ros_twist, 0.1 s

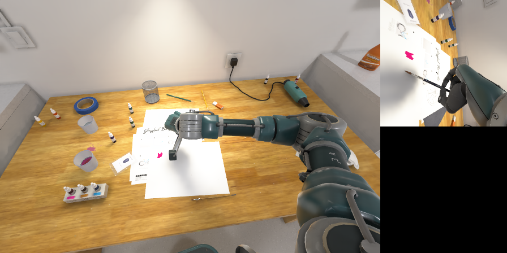R 546 -111 74, 30 -37 -88, 76 65 -1, 0, tips 18 36 106, 20 53 109, 7 44 64, -11 42 58, -22 41 52. Base. Head -17 50. Camera 127 -25 614, 61 -19 -77, -29 -96 0

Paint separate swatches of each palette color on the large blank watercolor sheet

twist: {linear: {x: 0.049, y: -0.050, z: 0.002}, angular: {x: 0.00, y: 0.00, z: 0.00}}
gripper: {position: 0.000}
thumb: {thumb_x: 0.000, thumb_y: 0.000, thumb_z: 0.000}
index: {index_x: 0.000, index_y: 0.000, index_z: 0.000}
middle: {middle_x: 0.000, middle_y: 0.000, middle_z: 0.000}
ring: {ring_x: 0.000, ring_y: 0.000, ring_z: 0.000}
little: {little_x: 0.000, little_y: 0.000, little_z: 0.000}
cmd_vel: {linear: {x: 0.000, y: 0.000}, angular: {z: 0.00}}
head: {pan: 0.00, tilt: 0.00}
